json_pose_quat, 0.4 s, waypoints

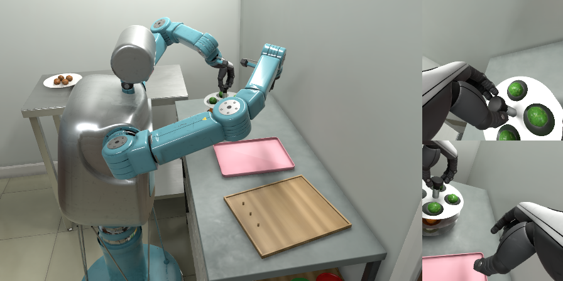R 581 88 232, -17 12 -98, 58 82 0, 37, tips 15 11 125, 15 82 125, 6 43 74. L 482 288 192, 0 0 -100, -70 -71 0, 34, tips 16 -22 125, 21 -72 126, 4 -72 125. Base. Camera 211 -1045 793, 13 83 -54, 99 -16 -2
{"right": {"position": [0.581, 0.088, 0.232], "rotation": [0.098, -0.301, -0.948, -0.031], "gripper": 0.037, "thumb": [0.015, 0.011, 0.125], "index": [0.015, 0.082, 0.125], "middle": [0.006, 0.043, 0.074]}, "left": {"position": [0.482, 0.288, 0.192], "rotation": [0.000, -0.924, 0.381, 0.000], "gripper": 0.034, "thumb": [0.016, -0.022, 0.125], "index": [0.021, -0.072, 0.126], "middle": [0.004, -0.072, 0.125]}, "base": [0.000, 0.000, 0.000]}

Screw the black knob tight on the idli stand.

{"right": {"middle": [0.006, 0.044, 0.074]}, "left": {"rotation": [0.000, -0.918, 0.396, 0.000], "gripper": 0.012, "thumb": [0.016, -0.027, 0.124], "index": [0.021, -0.065, 0.125], "middle": [0.004, -0.069, 0.124]}}
